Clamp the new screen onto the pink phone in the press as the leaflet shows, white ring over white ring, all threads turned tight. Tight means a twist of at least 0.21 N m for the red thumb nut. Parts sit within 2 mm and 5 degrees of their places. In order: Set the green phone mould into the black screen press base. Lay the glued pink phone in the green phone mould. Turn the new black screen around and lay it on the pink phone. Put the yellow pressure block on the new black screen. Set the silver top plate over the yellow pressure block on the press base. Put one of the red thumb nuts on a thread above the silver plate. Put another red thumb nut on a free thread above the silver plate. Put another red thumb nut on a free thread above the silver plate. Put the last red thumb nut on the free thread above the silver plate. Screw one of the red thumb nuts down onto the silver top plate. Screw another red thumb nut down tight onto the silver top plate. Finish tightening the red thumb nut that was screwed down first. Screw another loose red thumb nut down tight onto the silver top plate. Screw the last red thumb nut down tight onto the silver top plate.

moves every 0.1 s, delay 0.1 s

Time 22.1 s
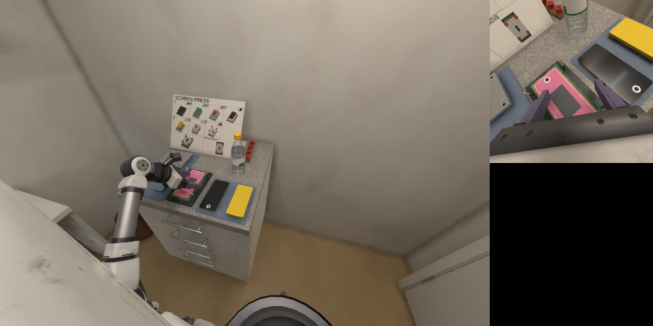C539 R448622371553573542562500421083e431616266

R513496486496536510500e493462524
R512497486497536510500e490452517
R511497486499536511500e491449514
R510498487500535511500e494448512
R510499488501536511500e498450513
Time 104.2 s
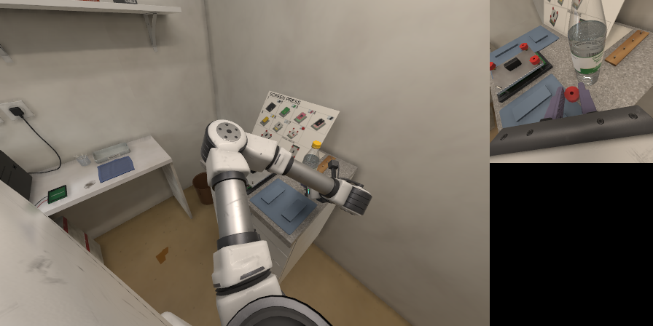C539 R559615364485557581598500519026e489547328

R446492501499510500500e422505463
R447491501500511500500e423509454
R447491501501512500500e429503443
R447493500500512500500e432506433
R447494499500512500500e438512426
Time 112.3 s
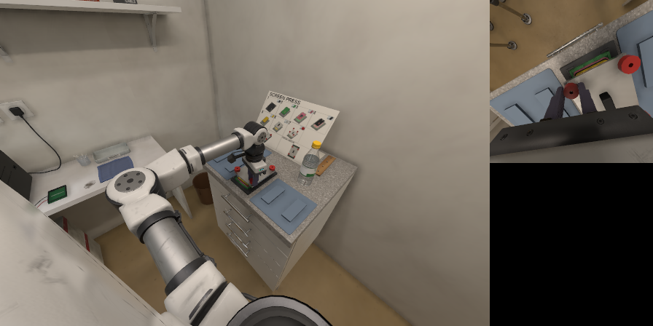C539 R509622370500600500454500589026e445564307

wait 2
R500500500500523501500
R500500500500546501500
R500500500500556500500e499507500
R500500500500556500500
R500500500501556500500
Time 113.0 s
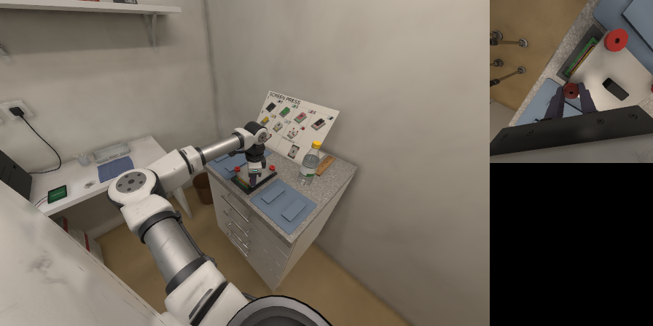C539 R509622370500600499506501600026e445565307

R500500500501557500500
R500500500500557500500
R500500500500557500500e500507501
R500500500500557500500
R500500501500556501500
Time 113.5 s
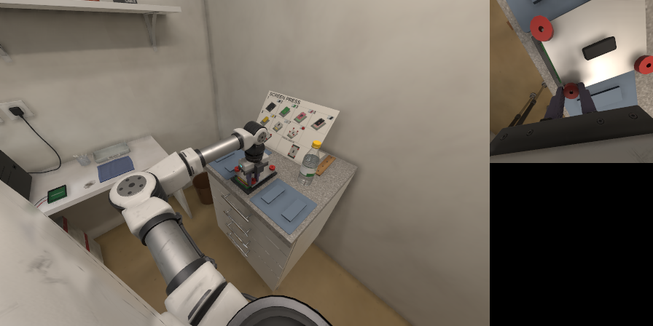C539 R509622370500600500589500545026e445568307

R500500501500556501500
R500500501500557500500
R500500501500557500500
R500500501500557500500
R501500500500557500500
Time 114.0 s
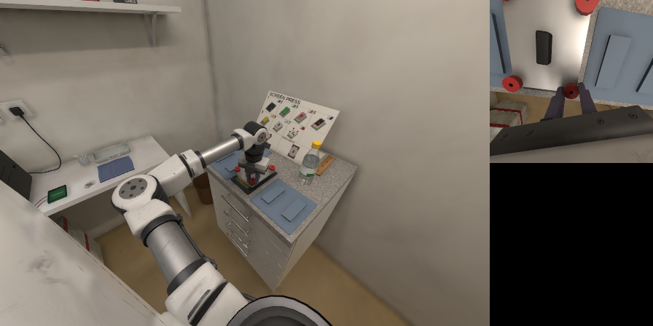C539 R509622370500600500584500446026e445569307

R501500500500557500500e501505501
R501500500500557500500
R501500500500556501500
R501500500500556501500
R501500500500557500500
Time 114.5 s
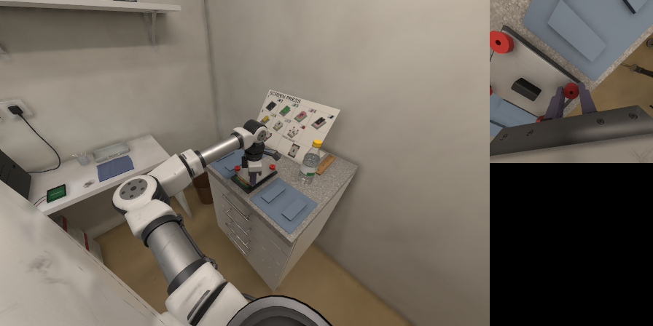C539 R509620370500600500496500400026e445570307

R501500500500557500500
R501500500500557500500
R501500500500557500500
R501500500500557500500
R501500500500557500500
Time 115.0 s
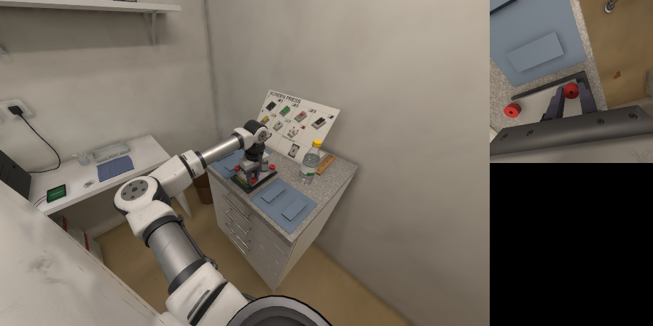C539 R509621370500600500412500453026e445571307

R501500500500557500500
R500500500500557500500
R500500500500553501510
R500500500500535501506
R500500500500512500500
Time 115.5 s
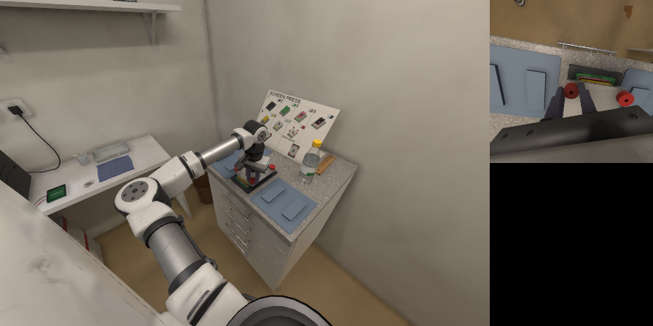C539 R509621370500600500414500551026e445572308

R500500500500482500500
R500500500500457500500e499501500
R500500500500445500500
R500500500500443500500
R500501500500444500500
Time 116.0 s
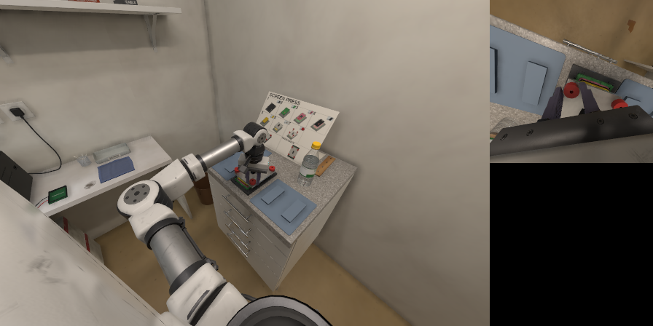C539 R509623370500600500401500514032e445575308

R500500500500444500500
R500500500500443499500
R500500500500443499500
R500500500500443500500
R500500500500443500500e500501500
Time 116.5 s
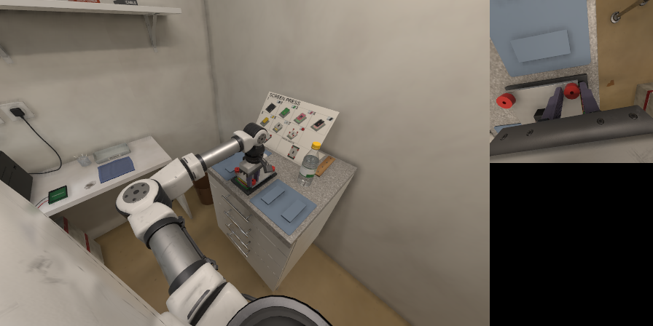C539 R509623370500600500438500422032e445573308

R500500500500444500500
R500500500500444500500
R500499500501443500500
R500500499501443499500
R500500500500443499500
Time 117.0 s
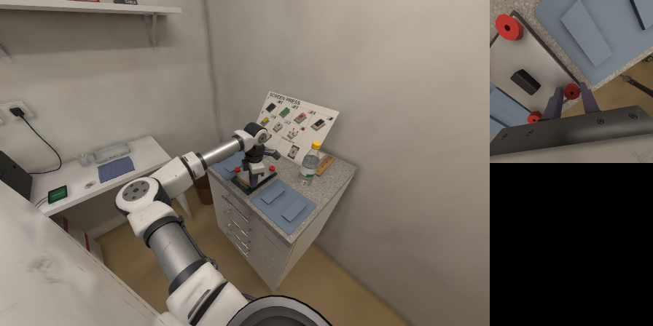C539 R509623370500600500536500407032e445572308

R500500500500443499500
R500500500500444500500
R500500500500444500500
R500500500500443500500e500500500
R500500500500443500500
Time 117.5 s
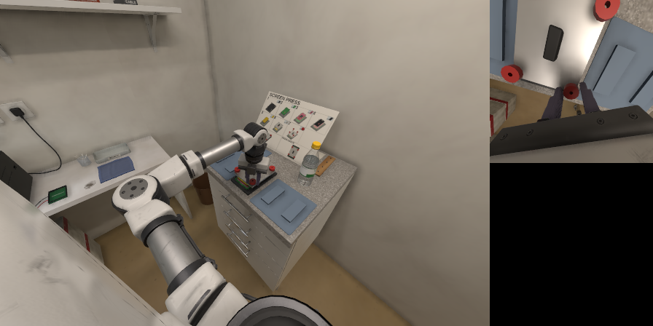C539 R509623370500600500599500484032e445569307

R500500500500443499500
R500500500500444499500
R500500500500444500500
R500500500500443500500
R500500500500443500500
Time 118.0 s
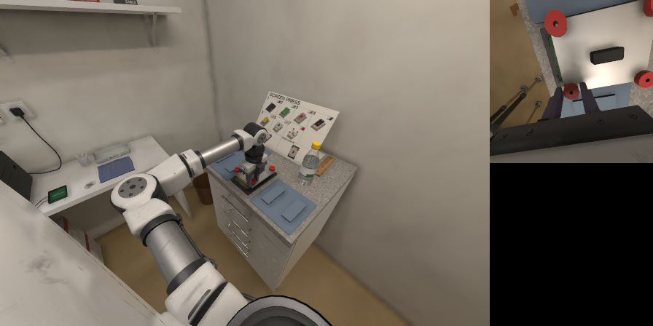C539 R509623370500600500564500577032e445568307

R500500500500443500500
R500500500500444500500e501496500
R500500500500447500484
R500500500500464500500
R500499500500484500500
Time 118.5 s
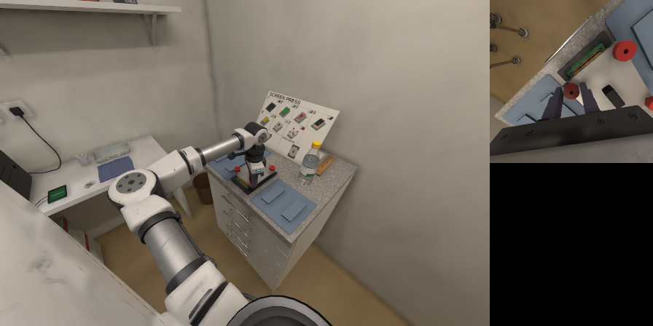C539 R509622370500600500468500595032e445565307

R500500500
R500500500500499500500
hold
hold
hold
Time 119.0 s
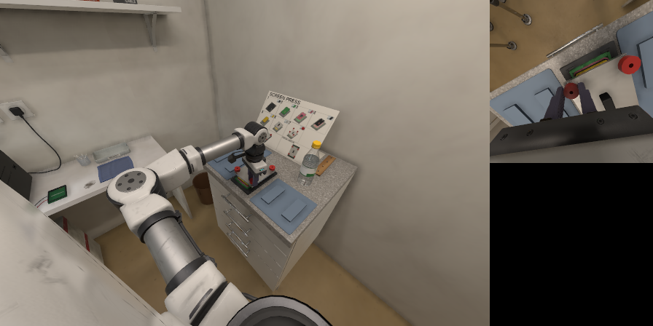C539 R509622370500600500454500589026e445564307

hold
R500500500500523500500
R500500500500546500500
R500500500500556500500e499508500
R500500500500557500500
R500500500500557500500
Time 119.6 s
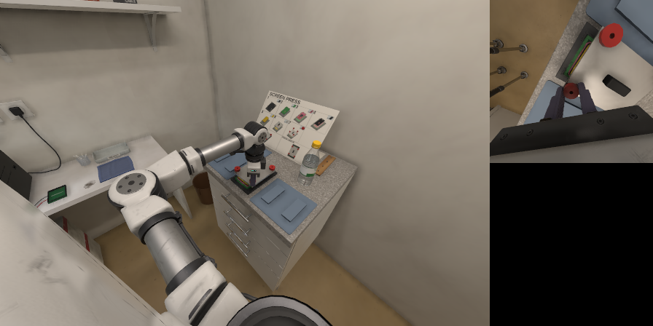C539 R509622370500600500516500599026e445565307

R500500500500557500500
R500500500500557500500
R500500501500556501500
R500500501500556501500
R500500501500557500500
